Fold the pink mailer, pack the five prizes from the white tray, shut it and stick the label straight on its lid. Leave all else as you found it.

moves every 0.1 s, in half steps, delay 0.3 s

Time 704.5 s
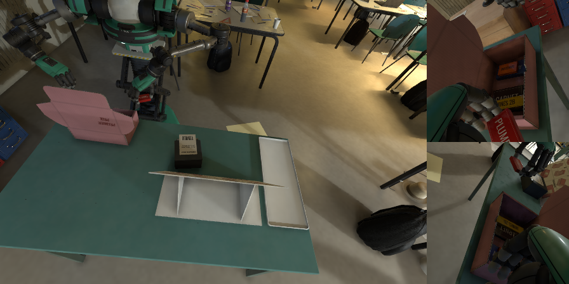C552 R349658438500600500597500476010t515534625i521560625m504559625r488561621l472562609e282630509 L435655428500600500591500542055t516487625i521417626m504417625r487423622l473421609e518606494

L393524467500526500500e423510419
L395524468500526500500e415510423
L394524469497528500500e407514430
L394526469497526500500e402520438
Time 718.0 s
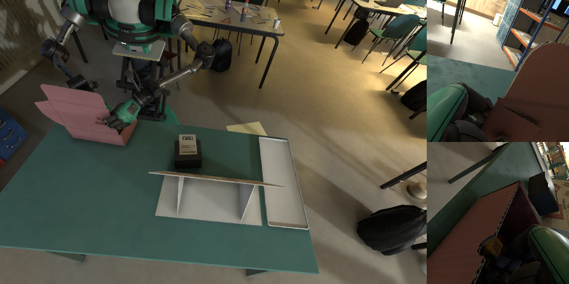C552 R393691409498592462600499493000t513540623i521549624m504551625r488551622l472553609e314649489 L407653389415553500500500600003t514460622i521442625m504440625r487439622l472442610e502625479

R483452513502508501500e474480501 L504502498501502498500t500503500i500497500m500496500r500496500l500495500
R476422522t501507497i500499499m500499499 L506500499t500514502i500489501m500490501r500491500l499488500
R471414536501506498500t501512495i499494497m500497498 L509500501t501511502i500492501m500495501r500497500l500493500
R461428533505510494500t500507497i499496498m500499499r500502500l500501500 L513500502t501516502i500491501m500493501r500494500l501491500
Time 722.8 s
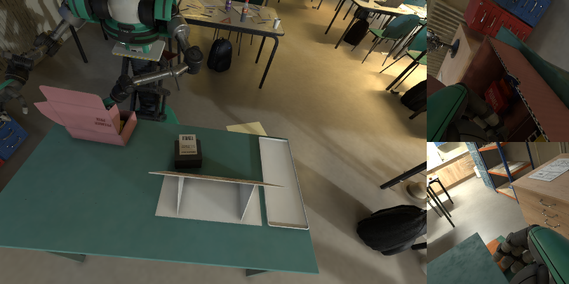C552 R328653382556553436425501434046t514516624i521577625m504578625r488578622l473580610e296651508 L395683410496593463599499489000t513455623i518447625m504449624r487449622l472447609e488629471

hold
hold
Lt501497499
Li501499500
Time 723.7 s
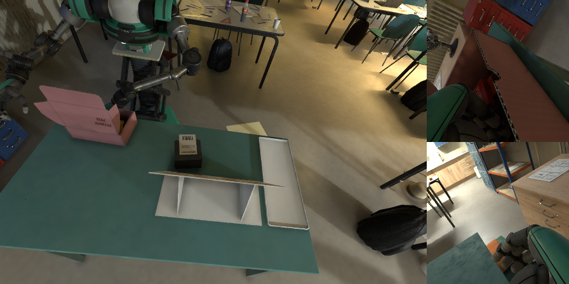C552 R328652383556553436425500434046t514516624i521577625m504578625r488578622l473580610e296651508 L394689410495592462599501489000t514459624i521450625m504448625r487449622l472447609e487631471

Lt501498499
hold
R507500498 L506512499
R516500495 L505514496
R524500505
R520502524
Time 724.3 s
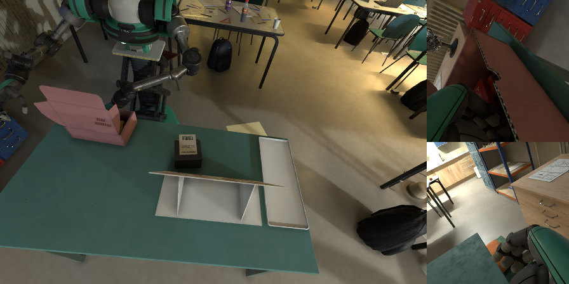C552 R327652382556553436425500434046t514516624i521577625m504578625r488578622l473580610e296650508 L394689410495592462599501489000t514459623i521450625m504448625r487449622l472447609e487631471

R515502538500498500500 L505514496501500498500
R511502543500494500500
R515506541500488500500
R520506537500482500500e470486530
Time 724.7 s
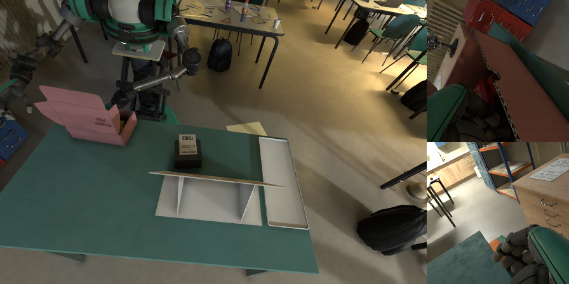C552 R331652384556553436425500434046t514516624i521577625m504578625r488578622l473580610e297652509 L394689410495593462599501489000t514459623i521450625m504448625r487449622l472447609e486632471

R529506528502476501500t500498500e470478520
R537504520502470501500t501495501e475474511 L507514498
R546502511500464500500t501492501e478472499
R549498504500462500500t502491501
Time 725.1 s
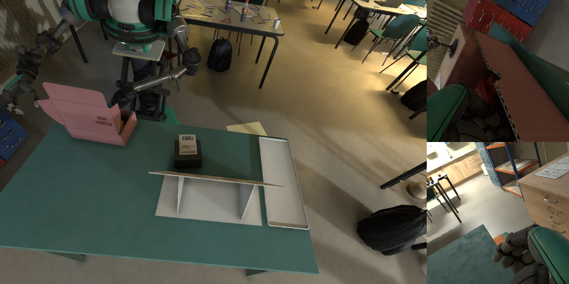C552 R334653393561552440430500429042t514520624i521577625m504578625r488578622l473580610e292651516 L393689410495593463599501488000t514459623i521451625m504448625r487449622l472447609e486632471

R547494497500460500500t502492501r500501500l500501500
R546490491500460500500t502493500 Li501497501
R548492488500464500500
R552494486500468500500t503495500
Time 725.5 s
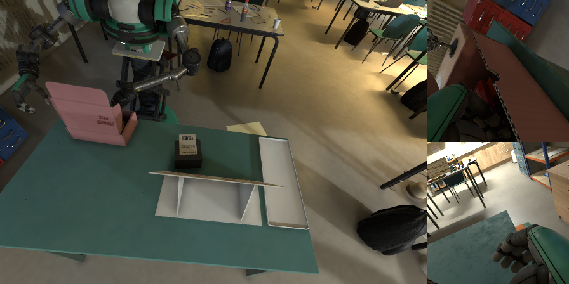C552 R343653397573553457449500414045t514518624i521577625m504578625r488578622l473580610e287646516 L394689410495593462599501489000t513460623i521452624m504448625r487449622l472447609e486632471

R552496486500474500500t502502500i500499500m500499500r500497500l500497500
R548498485500486500500t502512499i500495499m500497499
R538500488t503520497i500491499m500495499r500495500l499495500
R529502491500500500500t503528493i500486497m500492498 Lt501498499
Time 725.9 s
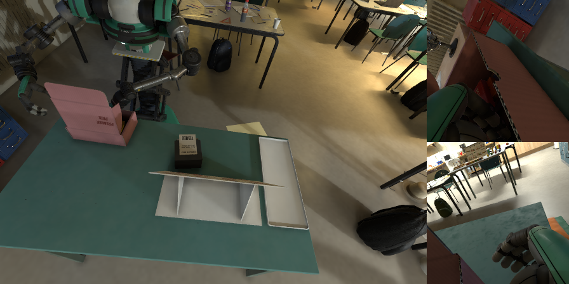C552 R351652396581553475470500404049t513513624i521577625m504578625r488579622l473581610e289642508 L394689410495593462599500489000t513460623i521452624m504448625r487449622l472447609e486632471

R520502493t502521495i500489498m500493499r500494500l500494500
R519500494t503519494i499487497m500493499r500495500
R518500493t502511496 Li501496501
R515500493t502513496i500487497m500493499r500494500l500494500
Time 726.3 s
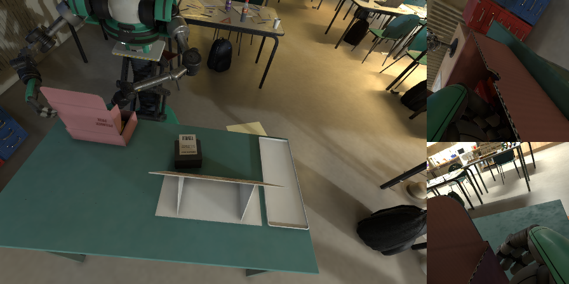C552 R361651394583553482480500402026t515530622i521570624m504572624r488574622l472576610e293644503 L394689410495592462599500489000t513460623i521451624m504448625r487449622l472447609e486632471

R513500492i500487497m500493499r500494500l500493500
R512500494t502511496i500488497m501494499r500494500l500493500
R512500494t502511496i500488497m501494499r500494500l500494500
R512500494t502512495
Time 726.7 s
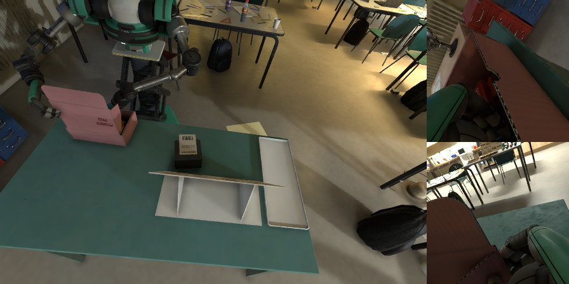C552 R364651393583553482480500402006t515542619i520562623m504565623r488568622l473570610e295644502 L394689409495593462599500489000t513460623i522451624m504448625r487449622l472447609e486632471

R512500494m500495499r500496498l500497500
Rt502512496m500495499r500495498l500497500
Rt502509497i499491497m500496499r500496499
Rt502506498i499493498m500497499r500498499 Li501494503
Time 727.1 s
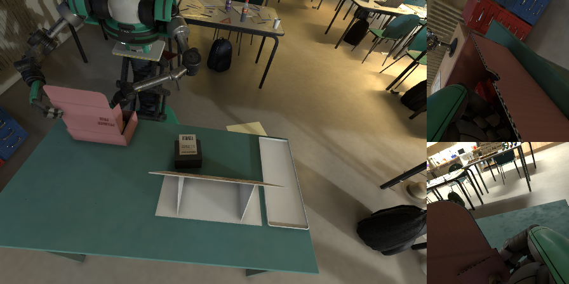C552 R365651392583553482479499402001t515544620i521558624m505561623r488562622l473562610e296645500 L394689409496593462599500489000t513460623i521453623m504448625r487449622l472447609e486632471

Rt503514494i499489496m500495498r501496499
Rt503516493i499488496m500494498r501495498
Rt503517493i499487496m500493498r501496498l500499500 Lt501497499
Rr500495498
Rt503517492i500486495m500492497r500496498l500498500
Rt504518492i500485494m500491497
Lt501498499
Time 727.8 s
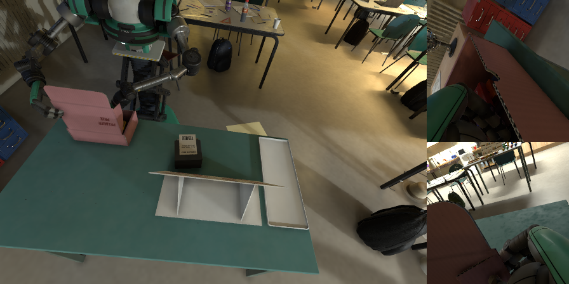C552 R366651391583553482479499402000t515544620i520558624m504560624r488562622l473558610e297645500 L394689409496593462599500489000t512461623i521453623m504448625r487449622l472447609e486632471

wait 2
L509484501503494500500
L515456503502488501500i502493502
L521432508502482504500t501499500i501496501m500499500r500499500l500499500
Rt503519491m501492496r500498500 L526428522506480505500t501504501i500494501m500496500r500495500l500495500
L529428531510478507500t501508502i500492501m500494500r500493500l499493500
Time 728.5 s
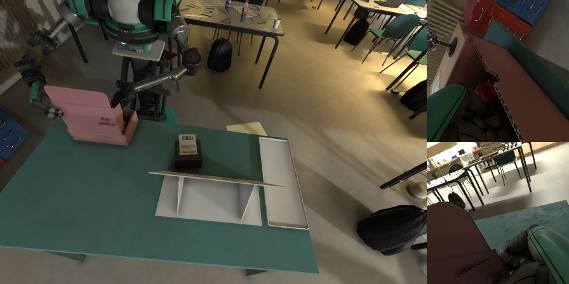C552 R366651391583553482479499402000t515543621i520557625m503559625r487561621l473557610e297645500 L395689410497593463599500490000t513461623i522450625m504448625r487449622l472447609e487631471

L530430537511476508500t501506501i499494500r500494500l500494500e547468524
L532430538512474511500t501506501i499494500m500494500r500493500l500493500e547468527
Rr500497499 L530430534513474512500t500503500i499497499m500496500r500496500l501496500e543470526
L521434523514474515500t500504500i499496499m500495500r500495500l500495500
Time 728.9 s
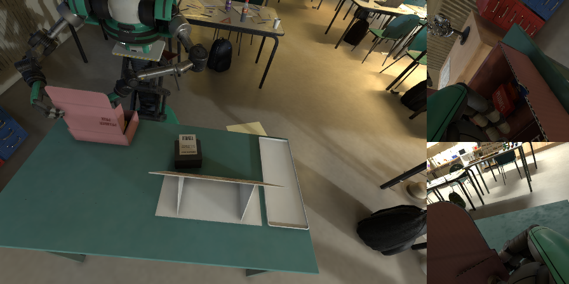C552 R366651391583553482480499402000t515543621i520557625m504559625r487561622l473557610e297645500 L400674414498594466600503504004t514463623i523443626m504444625r487444622l472442609e495626474

L512434507514474518500i500498500
L508436496516474522500t500504500i500497500m500496500r500496500l500496500
L504436491517472525500i500497500m500496500r500496500l500496500
L503436490514472525500t501503501
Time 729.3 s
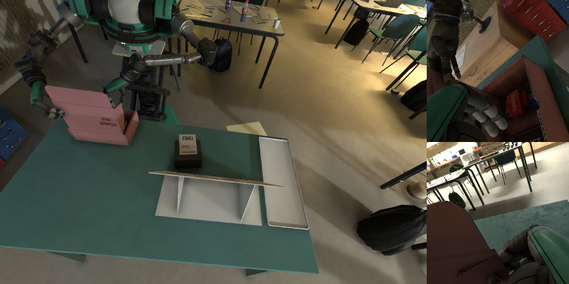C552 R366651391583553482480499402000t515543621i521557625m504559625r487561622l473557610e297645500 L406660421495596474597511523016t514469624i521437625m504438625r487438622l472436609e504620479

L501436488514472525500t501503500i500497500m500497500r500497500l500497500
L503436490515472523500t501503500i500497500m500497500r500497500l500497500
L503436490515472523500
L503436490514472525500t500503500i500497500m500497500r500497500l500497500
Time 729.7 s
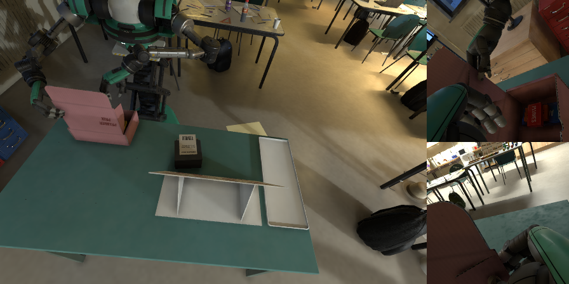C552 R366651391583553482480499402000t515543621i521557625m504559625r487561622l473557610e297645500 L406647420483597482587523543024t514473624i521434625m504433625r487433622l472431609e507618482

Rm500491495r501497499 L501438488514472525500t500503500i500497500m500497500r500497500l500497500e506482505
L500438483511474525500t500504500i500497500m500497500r500497500l500497500
L496438475508474526500i500497500m500497500r500498500l500497500
L489442460503472527500t500503500i500497500m500497500r500497500l500497500
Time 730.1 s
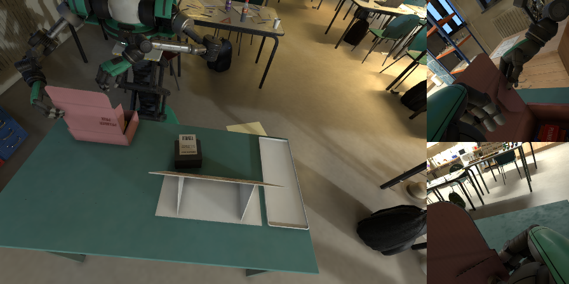C552 R366651391583553482480499402000t515543621i521557625m504559625r487561622l473557610e297645500 L406633418469594488571531563030t515476624i521430625m504430625r487430622l472428609e508616483

L482440447497472528500t500503500l500497500
L476440441493472527500t500503500i500498500m500498500r501497500
L476442438493472527500t500503500i500497500m500497500r501497500l500497500
L474448437491472526500
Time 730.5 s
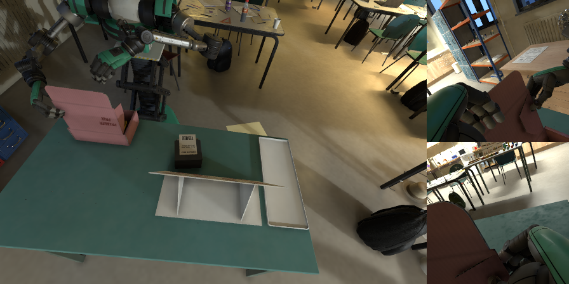C552 R366651391583553482480499402000t515543621i521557625m504559625r488561622l473557610e297644500 L405620412454588486551539577038t515480624i521426625m504426625r487426622l472424609e507613482

L472458433492474524500
L463482426491476519500
L454508417491480513500e433520459
L450526419490484507500e430524464
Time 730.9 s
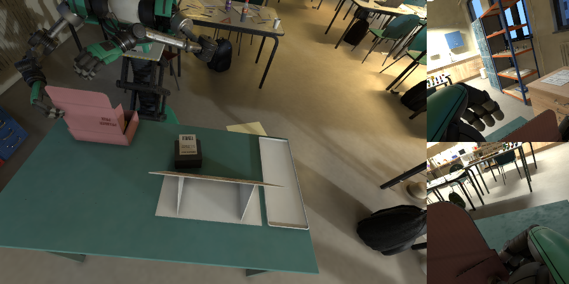C552 R366651391583553482480499402000t515543621i521557625m504559625r488561622l473557610e297644500 L399608399443577472526550583045t515483624i521423625m504423625r488423622l472420609e501614476

L452532430491486506500e434526472
L463536463492490504500
L475536494496494502500
L488522506
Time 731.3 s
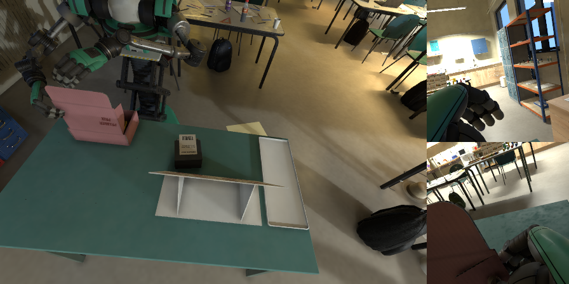C552 R366651391583553482480499402000t515543621i521557624m504559624r488561622l473557610e297645500 L390607382439569460509556582046t515483624i521423625m504423625r488422622l472420609e488618468

hold
hold
hold
Rt502518492i500487495m501490495r500498500
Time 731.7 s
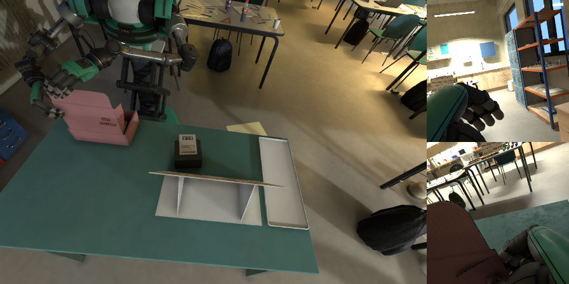C552 R366651391583553482480499402000t515543621i521557625m504559624r488561622l473557610e297644500 L385612378440566455504558581046t515483624i521423625m504423625r488422622l472420609e481623466

L500502503
L502508507500502500500
L503514512
L505514524506502499500
L504512532508502499500
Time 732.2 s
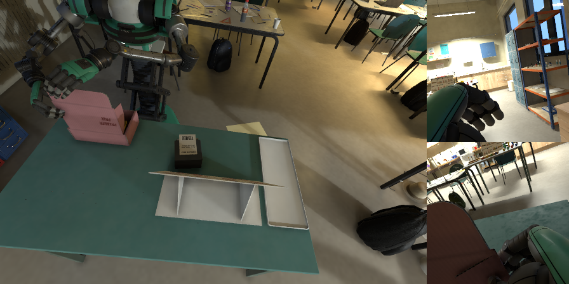C552 R366651391583553482480499402000t515543621i522557625m504559624r488561622l473557610e297644500 L385613379440566455504559581046t515483624i521423625m504423625r488422622l472420609e481623466

L504514535513502499500t500502500
L502520534516500499500
L502526531516500499500t499505501
Rt503520491i499489496r500496499 L500534527516500499500t498507501e512500507
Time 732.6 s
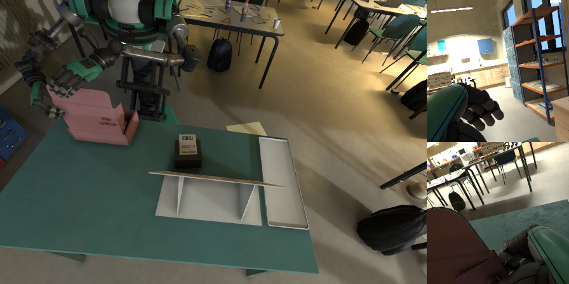C552 R366651392583553482480499402000t515542622i522556624m504558624r488561622l473557610e297644500 L385615384440568458505556583043t516480624i521423625m504423625r488422622l472420609e484624467

L498540523517500497500t497509501
L499546519518500499500t496509500
L501548513521500498500t495507500
L501546508521500498500t495505500
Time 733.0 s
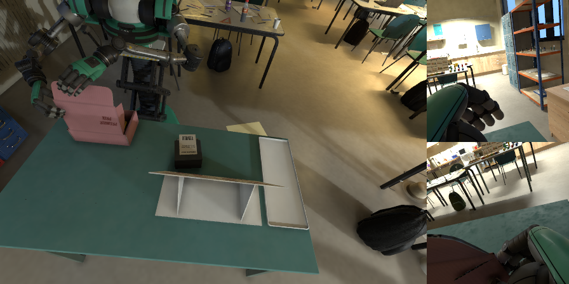C552 R366651392583553482480499402000t514542622i522556625m504559624r488562623l473557610e297644500 L386619391440572466505546589042t518480624i521423625m504423625r488422622l472420609e487624469

L503538502527500497500t495506500
L505536496534500498500t495506500
L506534492540500497500t494506500
Rt503517493i498491496 L507534490541500495500t493506500
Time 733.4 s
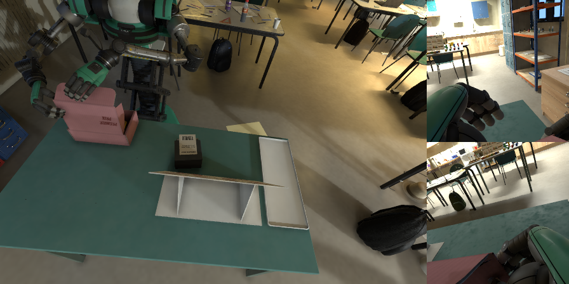C552 R366651392583553482480499402000t515542622i522555625m504558624r488561623l473557610e297644500 L386627395441577477506532594045t517483624i521423625m504423625r488422622l472420609e488624469

R501502496503500500500t503513495i498493497m500492496 L506528492538500493500t492506500
R501502496503498500500t502509497i499496498m500494497r500498499 L503524492537502490500t492506500i500499500m500499500r500499500l500499500
R501502496t501503499i501499500m500498499r500499500 L500522493538502488500t492505500
R501502496500498500500t500500499i501500500m500501500r500501500l500501500 L499522492538502488500
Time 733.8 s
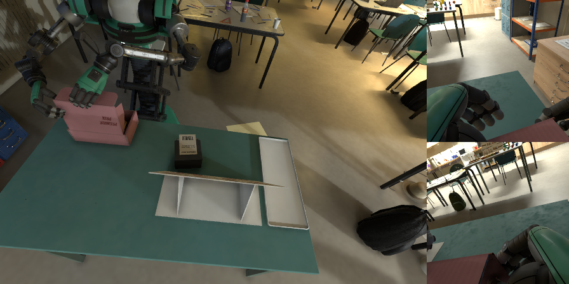C552 R366651392583553483480499402001t515541622i521555625m504558624r488561623l473557610e297644500 L387633394442582499506505600047t517485625i521423625m504423625r488422622l472420609e484622467

Rt500500499i501501500m500502500r500502500l500502500 L499522492537502490500t494502499
R504502495500498500500m500501500r500501500l500501500 L500520493534500490500t495499499
Rt500501500i500502500m500501500r500502500l500501500 L501512496520500493500t496497499
R501500496500498500500t500498500i500504500m500504500r500504500l500504500 Lt498495499
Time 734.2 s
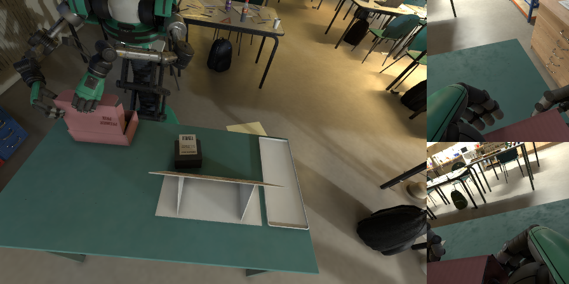C552 R366651391584553484482500402004t514539622i522556625m504559625r488562623l473557610e297644499 L387637394449583523507477597053t513490625i521422625m504422625r488421622l472419609e475619463

Rt501491501i500509500m500509500r500506499l500510500 Lt499494500
R502498497500498500500t501492501i500505500m500505500r500501499l500507500 Lt499494500
Rt501487502i499508501m500507501r500504499l500510500 L500504500500500500500t500493500
R498500499500498500500t502490502i499504501m500502501r500502500l500505500 Lt500493500
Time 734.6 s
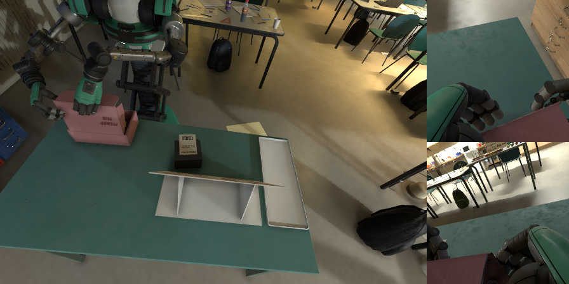C552 R367652391584553486483500401010t514536622i522559625m504562625r487565622l473561610e298644499 L387639394452581534506464593053t512490624i521422625m504422625r488421622l472419609e468616461

R493500502t502487501i499508501m500505501r500506500l500508499 Lt501493500
R489500505t502493500i500503500m500501500r500502500l500503499 Lt501493500
R485500507t501491500i500507500m500506500r500506500l500506500 Lt502493500
R481500506t501496500i500502500m500502500r500502500l500502500 Lt502493500
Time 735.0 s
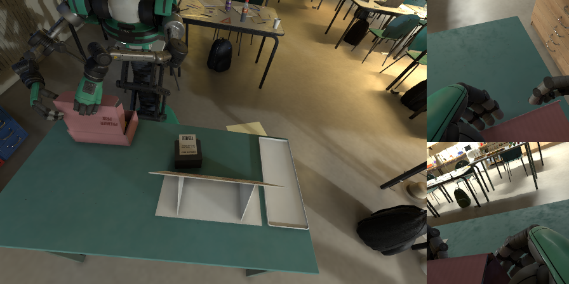C552 R366651391584553487484500401032t515522625i521568626m504570625r487569622l473571610e298644498 L387639394452581534506464593051t512488624i521422625m504422625r488421622l472419609e468616461

R471500509500502500500t500496500i500505500m500505500r500505500l500505500 Lt502493499
R460498511500506500500t499502500
R438492514499508502500t499503500r500503500 Lt501494499
R421486517499508502500t499505500i500499500m500499500r500499500l500499500
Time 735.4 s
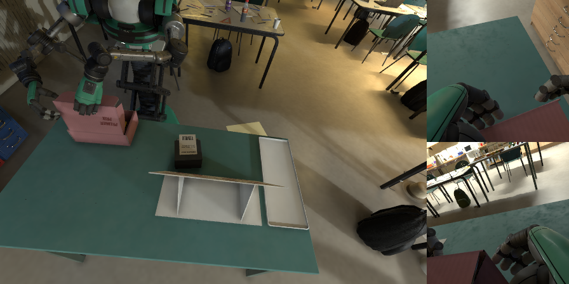C552 R363651392584553486484500401046t516513625i521574626m504574626r487574622l473576609e296644500 L388639394452581534506464593049t514486625i521422625m504422625r488421622l472419609e468616461

R414492529496506505500t500505500i500497500 Lr499500500
R418500542491506509500t500509499i500494499m500496499r500496500l500496500e448472564 Lt500495500
R421506551489506512500t500504500i500497500m500497500 Lr499500499e506496499
R422510557488506513500t500507499i500496500m500497500r500495500l499495500 L498502499
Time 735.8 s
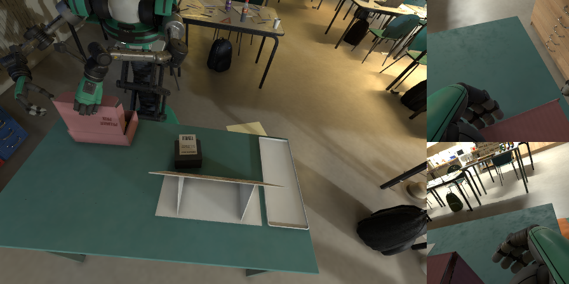C552 R349649395582553481479499402045t515516625i521576626m504576626r487577622l473579609e290642506 L388639394452581534506464593047t515484624i521422625m504422625r488421622l472419609e468616461

R423514558488506513500t500501500i500499500r500498500l499498500
R428514554487506511500t500505499i500497499m500498499r500498500l500498500 Lt500496500r501500500
R455508534492504507500t501512497i500493498m500496499l500499500
Rt500501500i500499500m500499500
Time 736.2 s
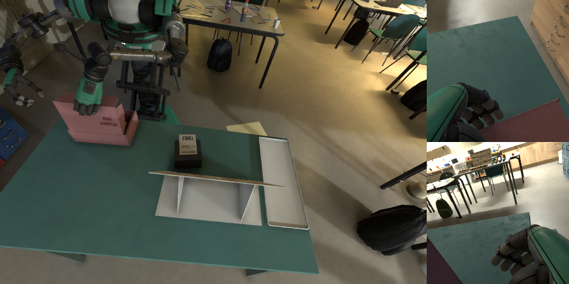C552 R332651406576559473474489404033t515524624i521571625m504572625r487572622l472574609e280635522 L387639394452581535506464593047t515484624i521422625m504422625r487421621l472419609e469615460

Rt500505499i500497500m500498500 Lt500497500
Rt499493502i500504501m500501501
Lt500497500
hold
